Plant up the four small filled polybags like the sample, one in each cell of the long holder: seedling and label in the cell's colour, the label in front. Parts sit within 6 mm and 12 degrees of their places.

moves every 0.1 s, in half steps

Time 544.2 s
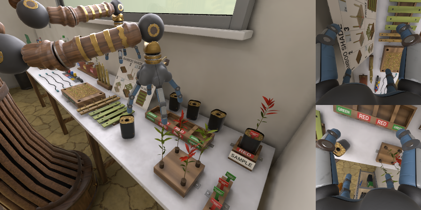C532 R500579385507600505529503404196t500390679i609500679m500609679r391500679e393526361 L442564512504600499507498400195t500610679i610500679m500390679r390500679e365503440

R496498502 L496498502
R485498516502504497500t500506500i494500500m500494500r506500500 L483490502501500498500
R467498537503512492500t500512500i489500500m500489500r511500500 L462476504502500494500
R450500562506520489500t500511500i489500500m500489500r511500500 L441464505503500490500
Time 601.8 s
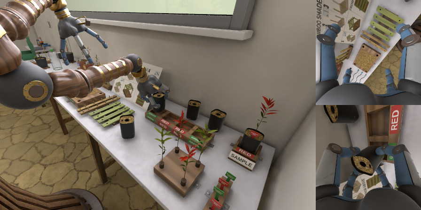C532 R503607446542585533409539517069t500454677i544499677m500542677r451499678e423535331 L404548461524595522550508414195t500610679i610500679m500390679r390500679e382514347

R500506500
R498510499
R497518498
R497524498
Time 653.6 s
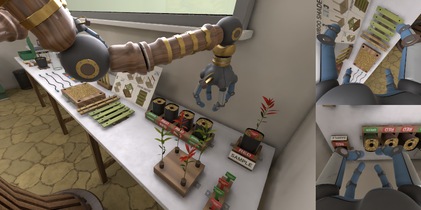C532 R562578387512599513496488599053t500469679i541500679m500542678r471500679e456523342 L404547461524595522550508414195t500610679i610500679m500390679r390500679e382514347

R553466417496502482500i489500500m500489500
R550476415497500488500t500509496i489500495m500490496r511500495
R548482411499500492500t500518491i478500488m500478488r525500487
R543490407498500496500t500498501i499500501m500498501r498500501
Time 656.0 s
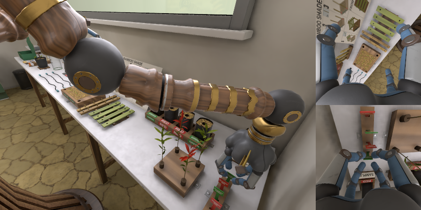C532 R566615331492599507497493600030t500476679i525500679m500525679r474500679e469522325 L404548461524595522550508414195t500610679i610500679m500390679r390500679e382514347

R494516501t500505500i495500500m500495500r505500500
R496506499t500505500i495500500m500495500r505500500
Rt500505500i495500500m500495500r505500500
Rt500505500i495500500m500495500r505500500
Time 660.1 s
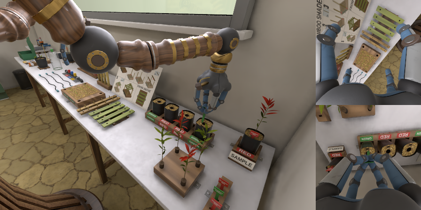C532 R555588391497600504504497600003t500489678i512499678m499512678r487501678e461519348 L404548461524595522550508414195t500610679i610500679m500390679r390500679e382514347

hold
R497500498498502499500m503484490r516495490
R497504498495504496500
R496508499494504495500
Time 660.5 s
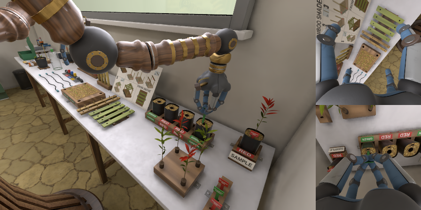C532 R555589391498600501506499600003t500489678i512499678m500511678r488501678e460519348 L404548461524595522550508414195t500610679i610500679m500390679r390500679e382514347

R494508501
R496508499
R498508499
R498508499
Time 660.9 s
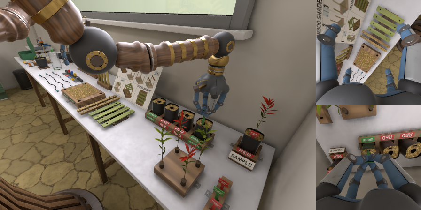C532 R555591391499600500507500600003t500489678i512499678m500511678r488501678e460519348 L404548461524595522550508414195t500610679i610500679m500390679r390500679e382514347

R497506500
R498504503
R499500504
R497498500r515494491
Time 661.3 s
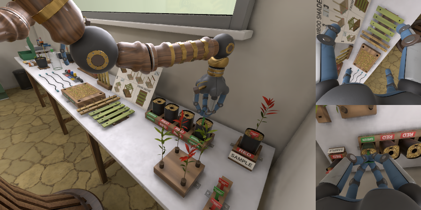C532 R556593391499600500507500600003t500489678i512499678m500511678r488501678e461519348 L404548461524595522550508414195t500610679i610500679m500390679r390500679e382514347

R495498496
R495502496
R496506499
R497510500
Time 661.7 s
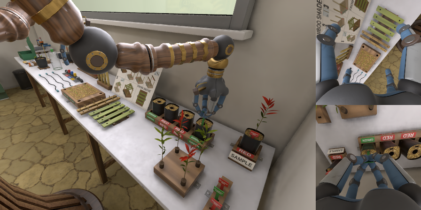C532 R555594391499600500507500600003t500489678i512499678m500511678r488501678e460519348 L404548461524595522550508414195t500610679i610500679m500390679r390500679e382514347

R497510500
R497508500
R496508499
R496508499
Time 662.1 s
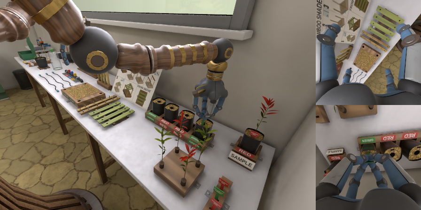C532 R555597391499600500507500600003t500489678i512499678m500511678r488501678e460519347 L404548461524595522550508414195t500610679i610500679m500390679r390500679e382514347

R497508500
R498508499
R498508499
R496508499
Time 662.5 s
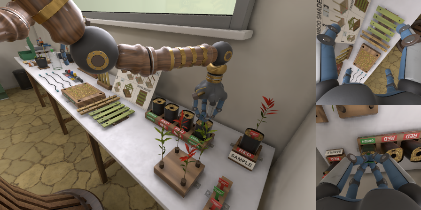C532 R555599391499600500507500600003t500489678i512499678m500511678r488501678e461519347 L404548461524595522550508414195t500610679i610500679m500390679r390500679e382514347

R496508499
R497508500
R497508500
R497508500
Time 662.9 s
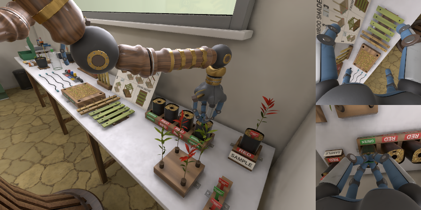C532 R555601391499600500507500600003t500489678i512499678m500511678r488501678e461519347 L404548461524595522550508414195t500610679i610500679m500390679r390500679e382514347

R496510499
R496508499m504484491r515493491
R497508498
R498504499
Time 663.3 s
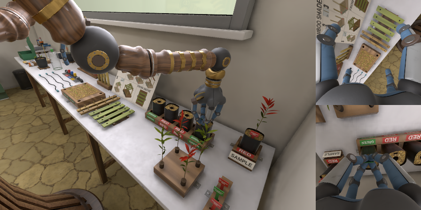C532 R555604391499600500507500600003t500489678i512499678m500511679r488500678e461519347 L404548461524595522550508414195t500610679i610500679m500390679r390500679e382514347

R497500500
hold
hold
Rt499512493i486502491m504486491r514496492
Rt500505497i493501496m502494496r506497496
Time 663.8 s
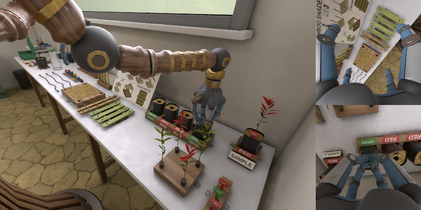C532 R555604391499600500507500600003t500489678i512499678m500511679r487500678e461519347 L404548461524595522550508414195t500610679i610500679m500390679r390500679e382514347

Rt500499500i501500500m500501500r500499500
Rt500499500r499500500
Rt500498500i502500500m500501500r499500500
Ri502500500m501502500r498499500
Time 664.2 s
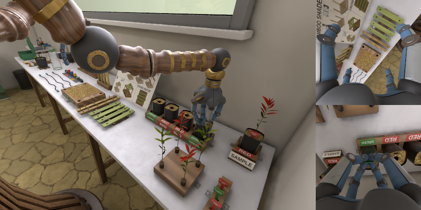C532 R555604391499600500507500600008t500486679i514499679m499513679r485501679e461519347 L404548461524595522550508414195t500610679i610500679m500390679r390500679e382514347

Rt500496499i504500499m501504499r496499499
Rt500490500i509501500m501510500r490499500
Rt500491500i508501500m500509500
Rt500495501i505501501m500506501r495500501
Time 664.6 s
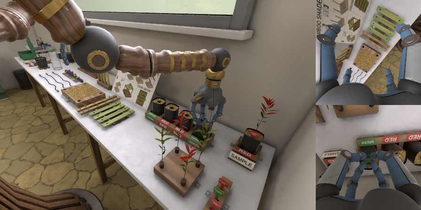C532 R555604391499600500507500600025t500477679i522499678m500522678r477500679e461519347 L404548461524595522550508414195t500610679i610500679m500390679r390500679e382514347

Rt500499500
Rr501500500
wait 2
R497480500t500496500i504500500m500504500r496500500
R498458499t500493500i507500500m500507500r493500500
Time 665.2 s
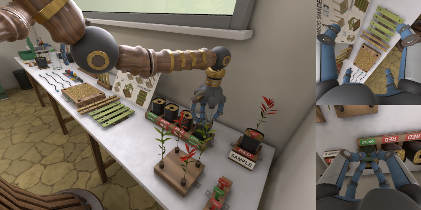C532 R555601391499600500507500600030t500475679i524500679m500525679r475500679e461519347 L404548461524595522550508414195t500610679i610500679m500390679r390500679e382514347

R502438491501500498500
R507428480501498496500e494502501
R522428461503498492500e498504493
R535436441506498489500e505504484
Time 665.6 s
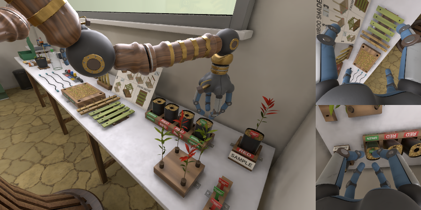C532 R559587385504600503506497600040t500470679i529500679m500530679r470500679e459521346 L404548461524595522550508414195t500610679i610500679m500390679r390500679e382514347

R544448426506498489500e510504477
R546458420504498488500
R544470416503496490500
R542478411503496492500
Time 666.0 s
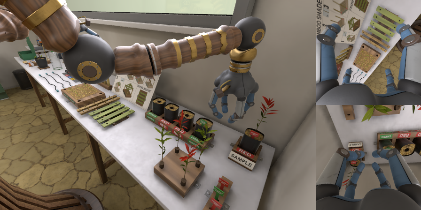C532 R570579367511599506503493600040t500470679i530500679m500530679r470500679e460522340 L404548461524595522550508414195t500610679i610500679m500390679r390500679e382514347

R536488407502498497500
R527500405503498500500
R513512404500496503500
R497524405501496506500
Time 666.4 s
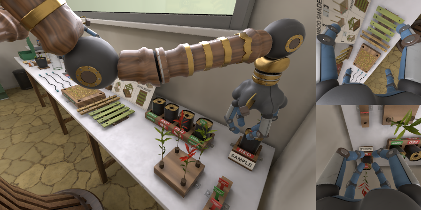C532 R576580346510599508500492600040t500470679i530500679m500530679r470500679e464523333 L404548461524595522550508414195t500610679i610500679m500390679r390500679e382514347

R477534412500498510500
R459542421499498512500
R446550436498496513500
R439556448499498514500
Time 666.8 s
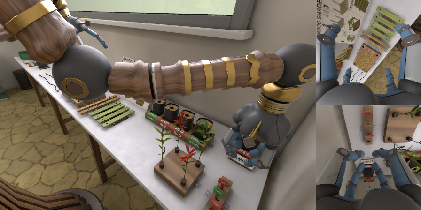C532 R567591330501600508499492600040t500470679i530500679m500530679r470500679e462526326 L404548461524595522550508414195t500610679i610500679m500390679r390500679e382514347

R441560462499498514500
R451562472499498512500
R471554485497500508500
R486538495
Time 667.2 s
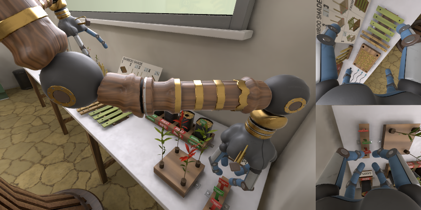C532 R558604325493599507499493600040t500470679i530500679m500530679r470500679e458528322 L404548461524595522550508414195t500610679i610500679m500390679r390500679e382514347

R494518501
R494504501500500500500
R497496500
hold
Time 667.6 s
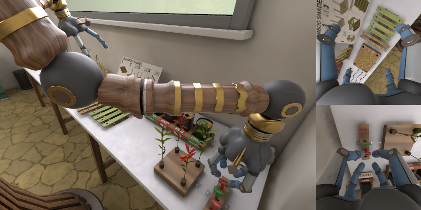C532 R558605325493599507499493600040t500470679i530500679m500530679r470500679e458528322 L404548461524595522550508414195t500610679i610500679m500390679r390500679e382514347

hold
hold
R499518502t500505500i495500500m500495500r505500500
R500540500
R500546500t500505500i495500500m500494500r505500500
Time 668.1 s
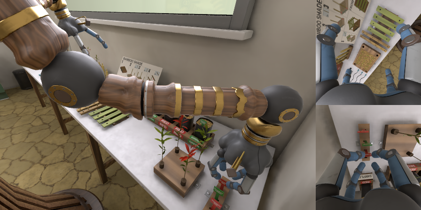C532 R558610325492599507499493600033t500474679i527500679m500527679r473500679e459528322 L404548461524595522550508414195t500610679i610500679m500390679r390500679e382514347

R497540500t500505500i495500500m500494500r505500500
R496530499t500504500i495500500m500494500r505500500
R496518499t500505500i494500500m500494500r505500500
R497506500t500505500i494500499m500494499r506500499
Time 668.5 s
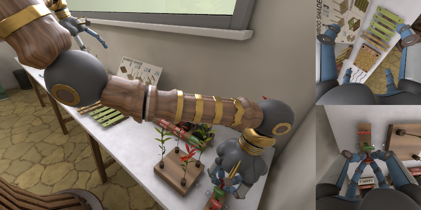C532 R558617325492599507499493600022t500479679i521500679m500520679r479500679e460527322 L404548461524595522550508414195t500610679i610500679m500390679r390500679e382514347

Rt500505500i494500499m500494499r506500499
Rt500505500i495500500m500494500r505500500
Rt500505500i496500500m500495500r504500500
Rt500505500i495500500m500495500r505500500
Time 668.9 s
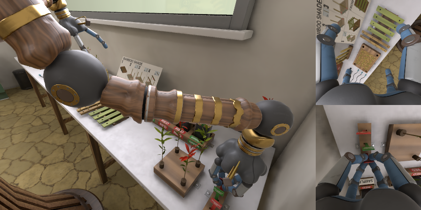C532 R558618325493599507499493600009t500486679i515500679m500514680r484500679e460527322 L404548461524595522550508414195t500610679i610500679m500390679r390500679e382514347

Rt500503500i499500500m500499499r505500500
Rt500503498i496501497m500494497r504500497
R496498499t500507495i489501493m500488492r510499493
Rt500511493i483501489m501481489r516499489
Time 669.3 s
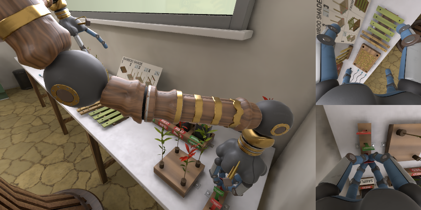C532 R558618325493599507499493600005t500488678i513499678m499512679r487501678e460527322 L404548461524595522550508414195t500610679i610500679m500390679r390500679e382514347

Rt500511493i483501490m501482489r516499490
Ri484501491
Ri485501491
hold
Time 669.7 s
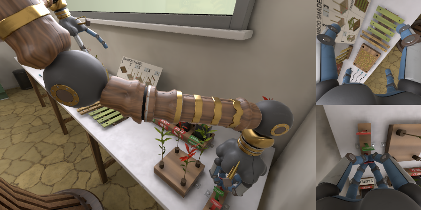C532 R558618325493599507499493600003t500489678i512499677m499511678r487501678e460527322 L404548461524595522550508414195t500610679i610500679m500390679r390500679e382514347

hold
R497484500e506496509
R497468500
R495452504
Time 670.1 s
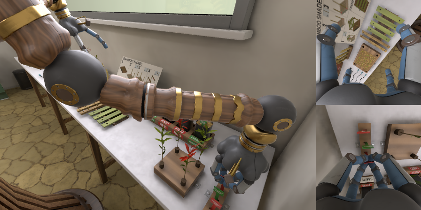C532 R558613325493599507499493600003t500489678i512499677m499511678r487501678e460527323 L404548461524595522550508414195t500610679i610500679m500390679r390500679e382514347

R496444502
R508436506501500498500
R522432514501500496500i485502491m502484490r515498491
R541434531502500494500
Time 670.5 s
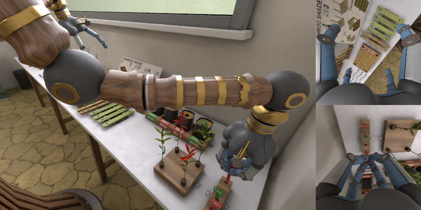C532 R562600328496600508498492600003t500489678i512499677m499511678r487500678e459527324 L404548461524594522550508414195t500610679i610500679m500390679r390500679e382514347

R555442550502500494500
R556452568502500491500
R547464581502500491500
R532472590502500494500
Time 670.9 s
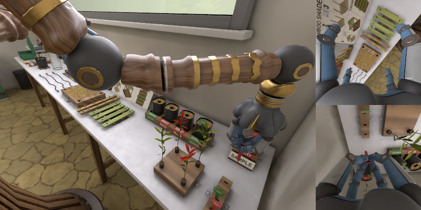C532 R574591344501600509498491600003t500489678i512499677m499511678r487500678e467522330 L404548461524595522550508414195t500610679i610500679m500390679r390500679e382514347

R519474595502500494500
R503478598502500494500
R491482598
R479482600e494488544
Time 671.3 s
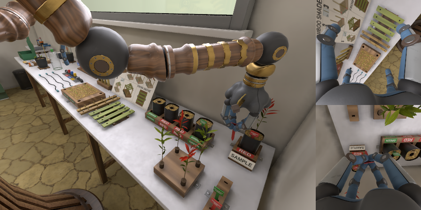C532 R574587365503599510498490600003t500489678i512499677m499511678r487500678e469518337 L404548461524595522550508414195t500610679i610500679m500390679r390500679e382514347

R469484597502500501500
R457486593502500504500
R449486587504498505500
R441486584502498507500
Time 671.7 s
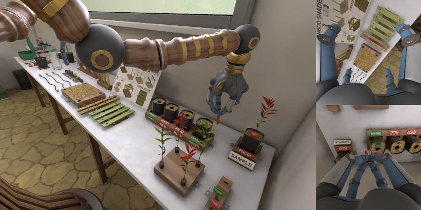C532 R565584386500599511498489599003t500489678i512499677m499511678r487500678e465518345 L404548461524595522550508414195t500610679i610500679m500390679r390500679e382514347

R435486579500500510500i486503492m503484490r515497491
R427488573500500513500
R424490567502498511500
R421494558500498510500
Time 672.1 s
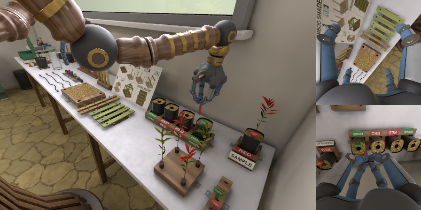C532 R549582401493599511498489599003t500489678i512499678m499511678r487500678e460518350 L404548461524595522550508414195t500610679i610500679m500390679r390500679e382514347

R421500548500498510500
R437512533501500508500e478504513
R459524517501500506500
R480528507
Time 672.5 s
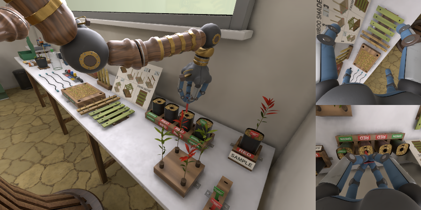C532 R538586408488599510498489599003t500489678i512499678m499511678r487500678e454520351 L404548461524595522550508414195t500610679i610500679m500390679r390500679e382514347

R492524501
hold
R498500499
R496496499500500500500
R496498499
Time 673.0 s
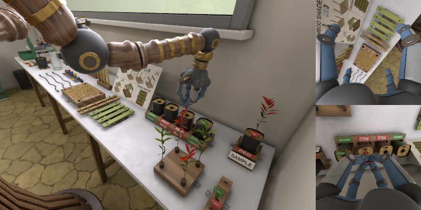C532 R537588408488599510498489599003t500489678i512499678m499511678r487500678e453521351 L404548461524595522550508414195t500610679i610500679m500390679r390500679e382514347

hold
R497502498502498501500
R497506498
R496508499
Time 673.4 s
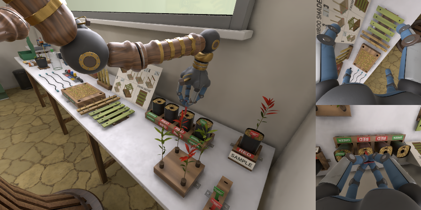C532 R537589408487599511497489599003t500489678i512499678m499511678r487500678e454521351 L404548461524595522550508414195t500610679i610500679m500390679r390500679e382514347

R496508499m504484491r515496491
R496510499
R497508500
R497506500
